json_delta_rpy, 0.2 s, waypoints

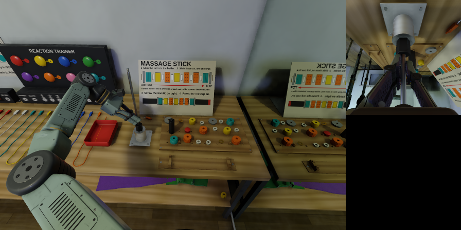R 729 286 124, 12 -68 -72, 99 17 0, 9. Base. Head 11 42. Camera 238 17 623, 73 15 -67, 20 -98 0

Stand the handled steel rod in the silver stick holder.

{"arm": {"position": {"x": -0.5, "y": -0.4, "z": 1.0}, "rotation": {"roll": -0.3, "pitch": 0.3, "yaw": -0.2}, "grip": 0.27}, "base": {"forward": 0.1, "left": 0.0, "turn_left": 0.0}, "head": {"pan": -1.0, "tilt": -0.1}}
